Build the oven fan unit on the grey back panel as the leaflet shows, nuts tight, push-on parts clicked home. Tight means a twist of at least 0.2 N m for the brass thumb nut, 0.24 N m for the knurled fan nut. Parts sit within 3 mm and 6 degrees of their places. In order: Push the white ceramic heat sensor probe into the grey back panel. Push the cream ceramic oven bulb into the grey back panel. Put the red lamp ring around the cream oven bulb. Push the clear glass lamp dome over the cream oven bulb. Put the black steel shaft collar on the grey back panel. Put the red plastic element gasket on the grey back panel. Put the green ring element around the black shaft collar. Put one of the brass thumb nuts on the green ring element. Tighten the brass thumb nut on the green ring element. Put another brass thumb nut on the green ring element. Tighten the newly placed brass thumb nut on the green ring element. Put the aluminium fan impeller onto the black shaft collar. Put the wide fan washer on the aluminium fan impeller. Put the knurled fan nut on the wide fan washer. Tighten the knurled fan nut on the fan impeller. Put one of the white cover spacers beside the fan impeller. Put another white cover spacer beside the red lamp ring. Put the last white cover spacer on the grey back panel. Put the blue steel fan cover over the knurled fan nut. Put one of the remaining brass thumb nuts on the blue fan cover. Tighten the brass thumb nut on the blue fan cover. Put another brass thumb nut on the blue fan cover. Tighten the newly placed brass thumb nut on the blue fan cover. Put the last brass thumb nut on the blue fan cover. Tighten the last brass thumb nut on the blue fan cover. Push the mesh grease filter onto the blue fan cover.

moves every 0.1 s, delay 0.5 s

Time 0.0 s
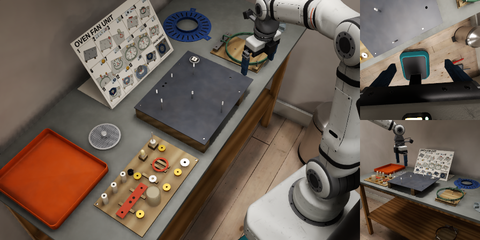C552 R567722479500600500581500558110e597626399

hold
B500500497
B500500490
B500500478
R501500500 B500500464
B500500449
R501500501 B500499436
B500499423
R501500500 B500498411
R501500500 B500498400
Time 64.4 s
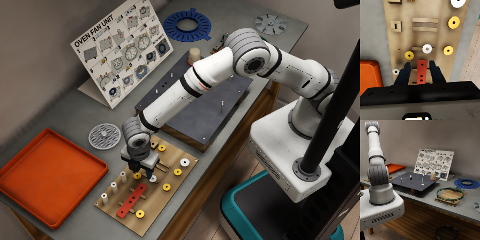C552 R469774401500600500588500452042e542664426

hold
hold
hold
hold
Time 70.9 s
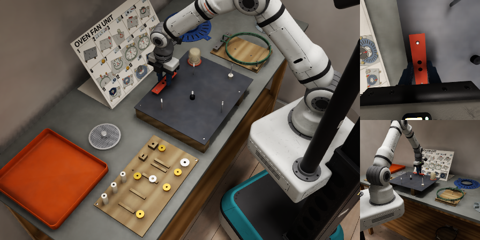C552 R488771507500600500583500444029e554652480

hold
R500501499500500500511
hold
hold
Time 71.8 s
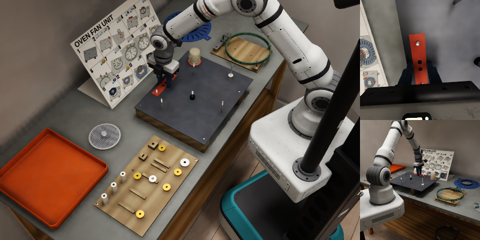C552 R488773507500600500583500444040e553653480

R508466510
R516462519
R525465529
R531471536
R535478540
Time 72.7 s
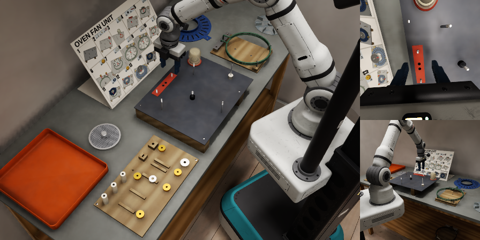C552 R499755519500600500583500444052e565644481

R537498543
R537500543
R537503543
R537507543
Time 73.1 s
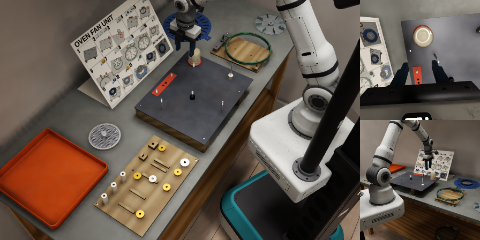C552 R512751534500600500583500444052e574641487

R537510543
R536514542
R535517541
R534522539
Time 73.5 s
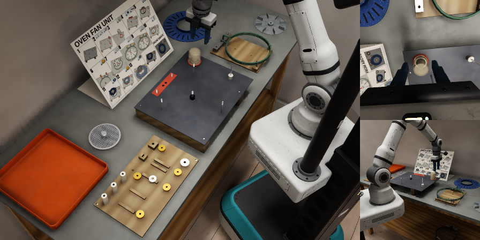C552 R527751551500600500583500444052e580641494

R532526536
R527529531
R521530524
R514525516
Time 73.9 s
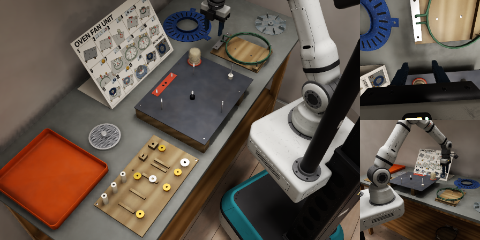C552 R542756567500600500583500444052e585645504

R508519509
R503509504
R501504501
R500500500500499500500
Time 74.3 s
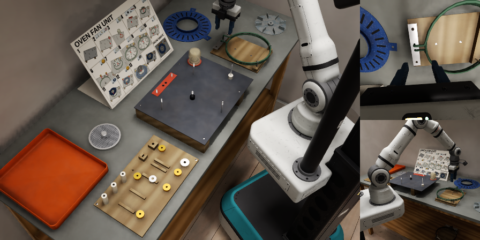C552 R554769581500600499583500444052e587652514

hold
hold
hold
R500505500
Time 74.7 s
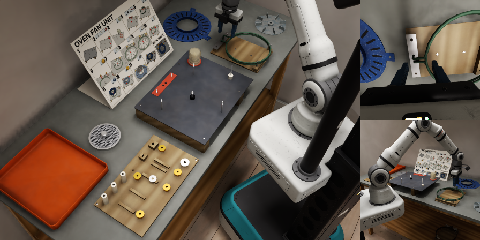C552 R555773582500600500583500444052e587655518

R500512500
R501519500500501500500
R501522500
R500519500
R500514500
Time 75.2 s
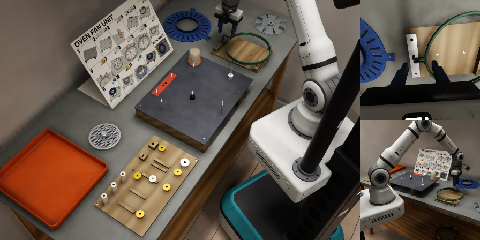C552 R555773582500600500584500445052e587655518

R500507500
hold
R500500500
R500500500500500500475
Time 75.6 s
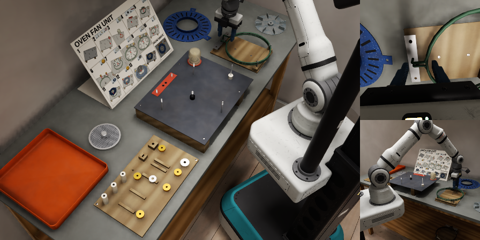C552 R556780582500600500583500444052e586659521

hold
hold
hold
hold
hold
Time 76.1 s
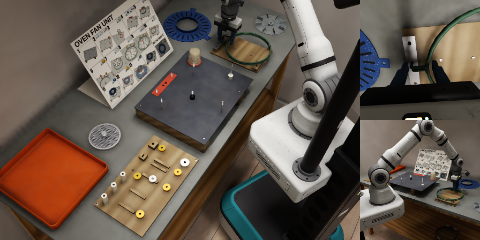C552 R555783582500600500583500444052e585660522

R500500499500500499500
hold
hold
hold
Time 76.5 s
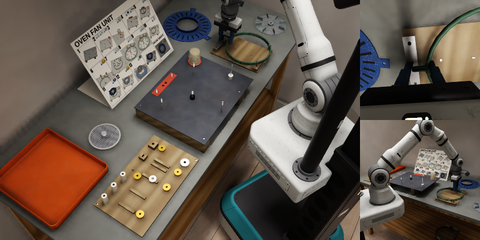C552 R555783582499600500583501444040e586660522

R500491500
R500480499
R497466496
R493458490
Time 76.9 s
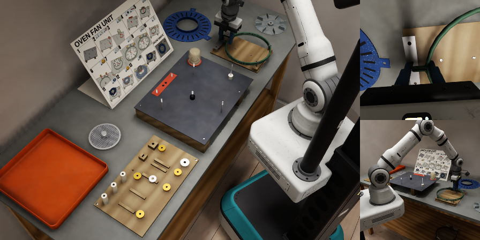C552 R555783582499600501583501444039e586660522

R486454483
R481453475
R476456469
R473460465
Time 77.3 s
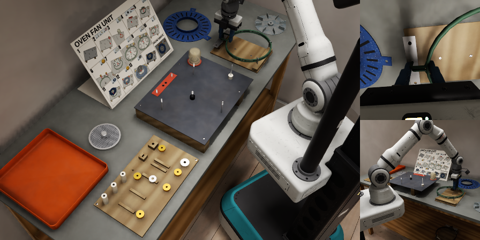C552 R555777582500600500583500444039e587656519

R471466462
R469470460
R468474458
R466478457
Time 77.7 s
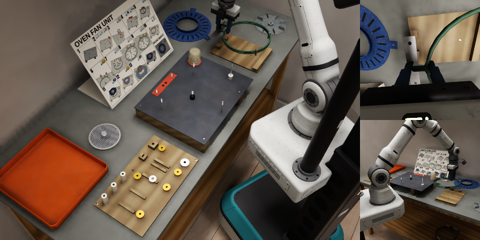C552 R546757571500600501583500444039e587646507

R465482456
R465485455
R465490454
R464494454
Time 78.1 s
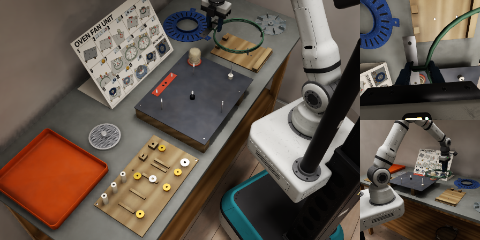C552 R535746558500600501583500444039e585639495

R464499454
R464504455
R465511455
R466518457
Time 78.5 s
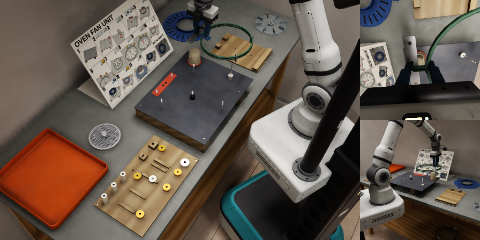C552 R521740540500600501583500444039e582637485

R469527460
R473534464
R479537472
R484536480
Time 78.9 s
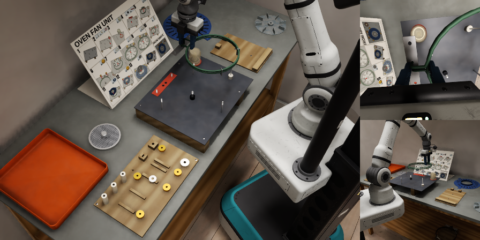C552 R504743520500600501583500444039e575637479

R491530488
R495522493
R499511496
R500503499
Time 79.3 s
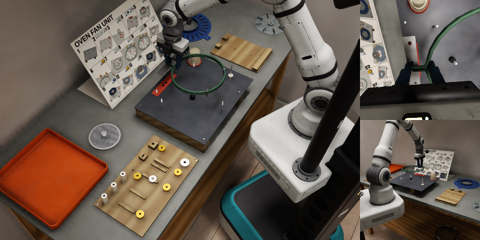C552 R494754508500600501583501444039e565643476

hold
hold
hold
R500504500
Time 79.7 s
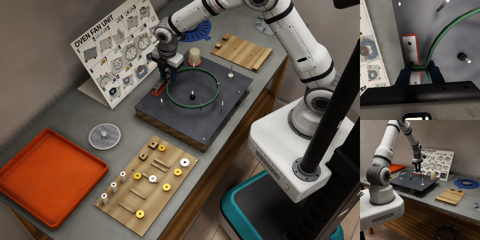C552 R491764505500600500583501444039e559647477

R500509500499500499500
R500510500
R500506500
R501504500
R501504500
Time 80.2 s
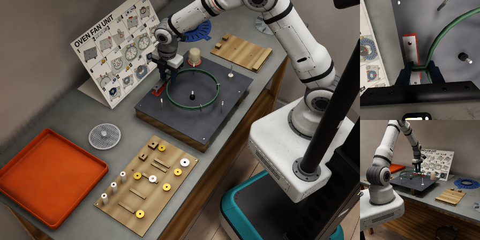C552 R491765505500600500583501444039e559647477

R501506500
R500506500
R501506500
R500504500
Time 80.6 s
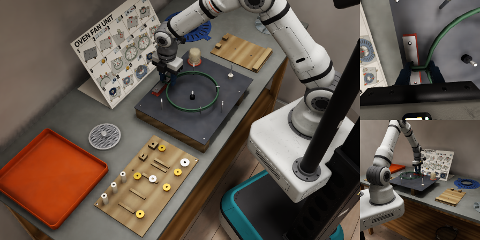C552 R491768505500600500583500444039e557649478

hold
R500500499
hold
hold
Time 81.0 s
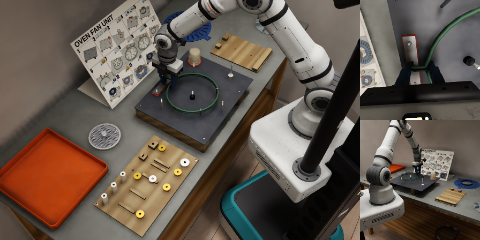C552 R491771505500600500583500444039e556650479

R501501499500500499510
R501501499500500499509
hold
R500500500499500499500
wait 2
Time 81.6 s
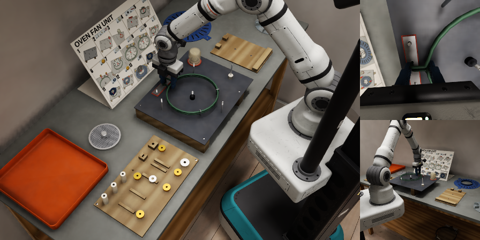C552 R491772505499600500583501444039e556650478

hold
hold
R500489500
R500478498500500500490
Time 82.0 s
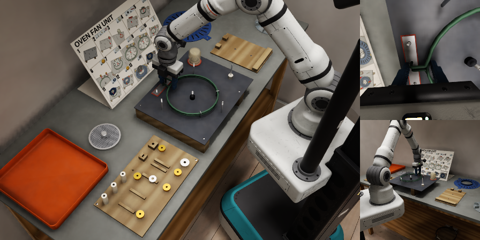C552 R491772505500600500583500444048e555651479

R500467491500498500500
R499466481500496500500
R498470473500490500500
R498476468500484500500
R498482466500480500500
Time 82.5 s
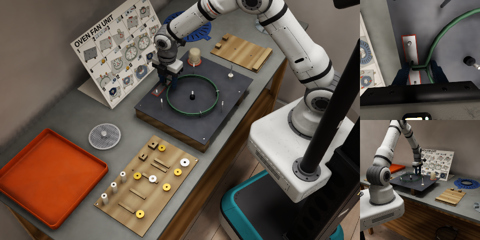C552 R491768505500600500583500444048e557649478

R498486465500480500500
R498489463500480500500
R498492462499480500500
R498495462499480500500
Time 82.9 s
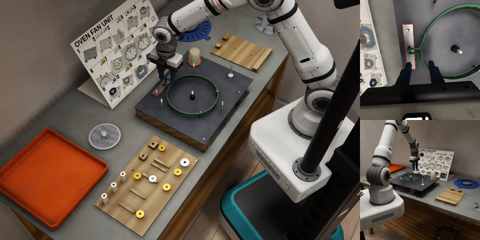C552 R491756495500600500589500455038e562643471

R498498462500480499500
R498502462500480499500
R497505462500480500500
R498509463499480500500
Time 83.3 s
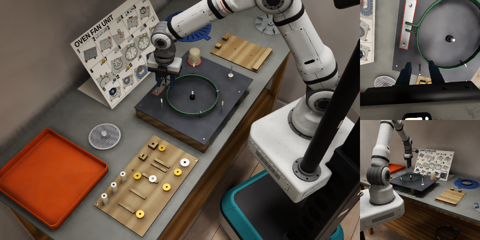C552 R489751481500600500598500482038e565640464

R498512464499480500500
R498517466500480500500
R498520468500480500500
R498524470500480500500
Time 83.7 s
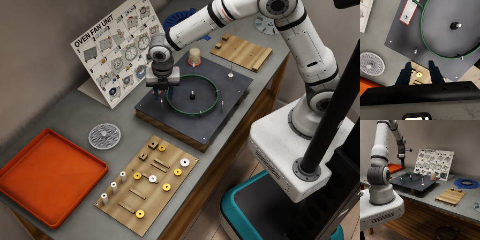C552 R488752464500600501599500513038e564640458

R498527474499479500500
R498531478499479500500
R499532482499480500500
R500531486500482500500
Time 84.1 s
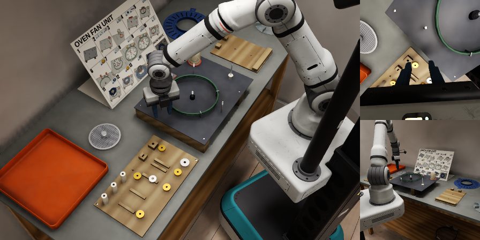C552 R487759450500600500592499540038e560642452

R500528489500485501500
R500523493500490501500
R500517496500494500500
R500509498500497500500
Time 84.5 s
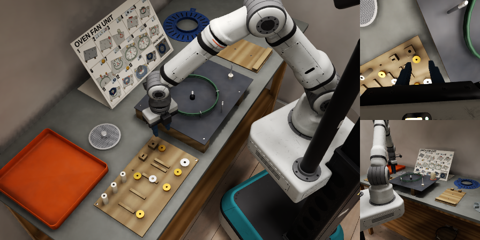C552 R486770442501600500579500562038e554647448

hold
R500500500
hold
hold
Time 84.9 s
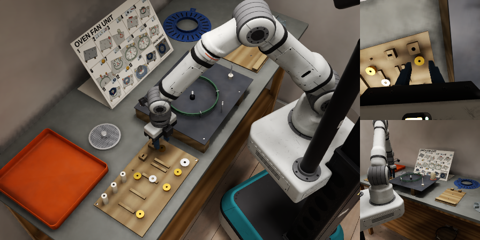C552 R486780439500600500568500574038e549652445

R500506500
R500513500
R500516500
R500514500
R500508500
hold
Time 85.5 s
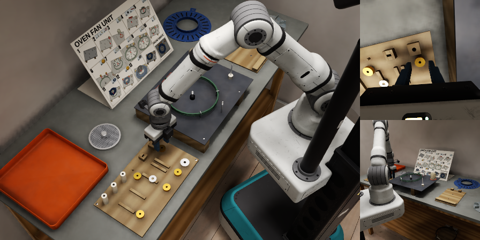C552 R486781439500600500567500574038e548653445

hold
R500499500500500500475
hold
R500500500
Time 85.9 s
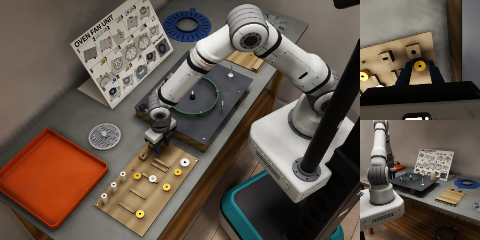C552 R486786439500600500567500574038e545656445

hold
hold
hold
hold
hold
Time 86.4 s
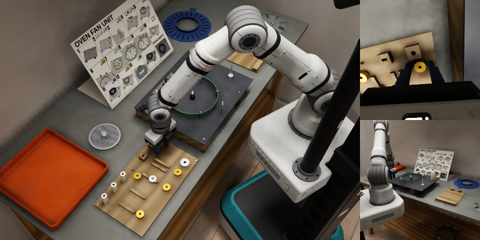C552 R486787439500600500567500574032e545656445

R500490500
R500478501500499500500
R499464506500496500500
R499456512500491500500
R497452520500485500500
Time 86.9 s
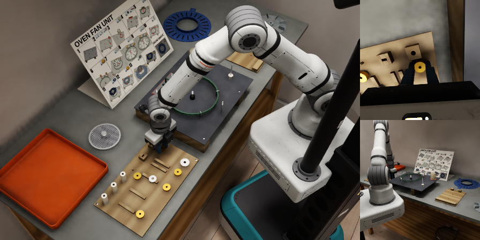C552 R486787439500600500567500574023e545656445

R497453527500482500500
R496459535500480500500
R495464540500479499500
R495471545500479499500
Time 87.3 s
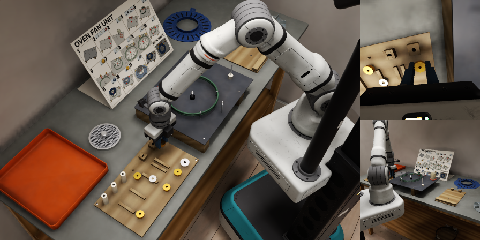C552 R486772442500600500561500580023e551649447

R494477548500480500500
R494485552501480500500
R494491553501479500500
R494500553501479500500
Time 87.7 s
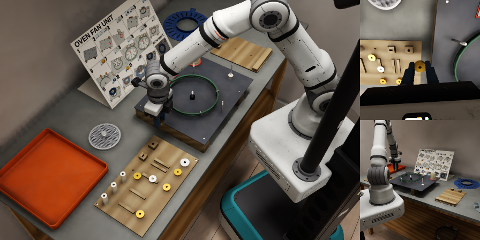C552 R484758454500600500540500592023e559643453

R494507552500480500500
R495516545500482500500
R495522536500484500500
R497523523501488500500
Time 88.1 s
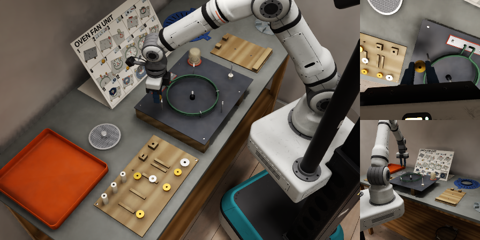C552 R482751474500600500512500599023e560642462

R498518513501493501500
R500510505
R501503502500499500500
hold
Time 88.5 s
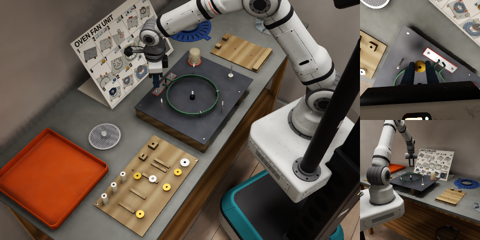C552 R481757494501600499484501599023e556647471

hold
R500500499
hold
hold
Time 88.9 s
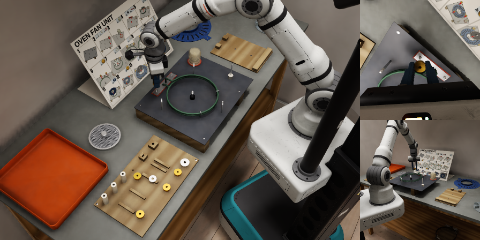C552 R480761496500600500480500598023e554650473

hold
R500500499
hold
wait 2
R500506500
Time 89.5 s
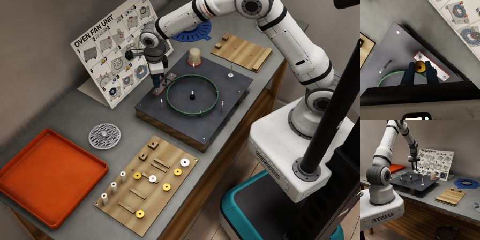C552 R480761496500600500480500598023e554650473

R500513500
R500517500
R500515500
R500510500
R500506500
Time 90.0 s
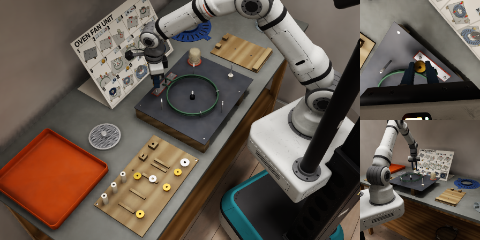C552 R480762496500600500480500598023e554650473

R500504500
R500504500
R500505500
R500505500
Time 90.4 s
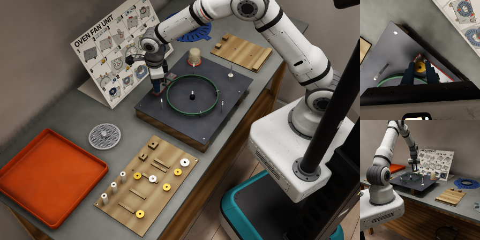C552 R480768496501600500480500598023e551653474

R501505500
R500503500
hold
R500501499
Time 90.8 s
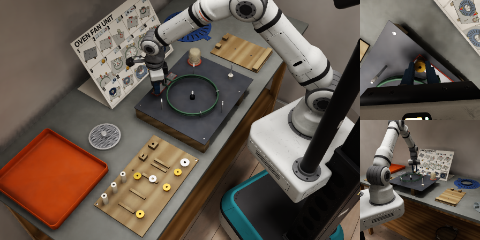C552 R480770496500600500480500598023e550654474

hold
hold
R500501499500521500500
R500501499500543500500
R500501499500555500500
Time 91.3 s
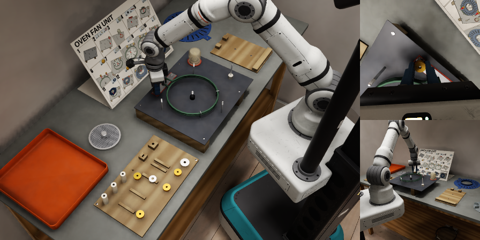C552 R480771496500600500480500598023e550654474

R500501499500555500500
R500501499500556500500
R500501499500556500500
R500501499500556500500
R500501499500556500500
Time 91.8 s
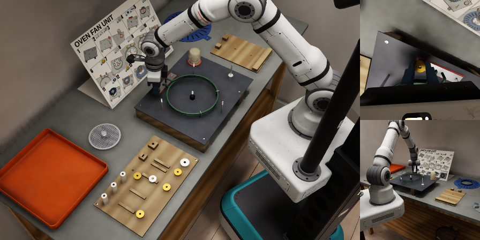C552 R480771496500600500534500594023e550654474

R500501499500556500500
R500501499500556500500
R500501499500556500500
R500501499500556500500
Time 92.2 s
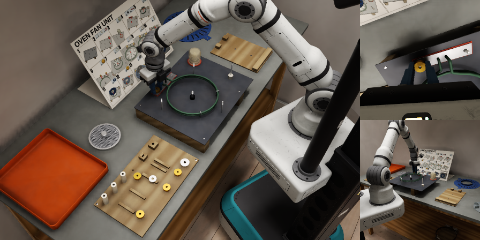C552 R480771496500600500590500544023e550654474

R500501499500556500500
R500501499500556500500
R500501499500556500500
R500501499500556500500
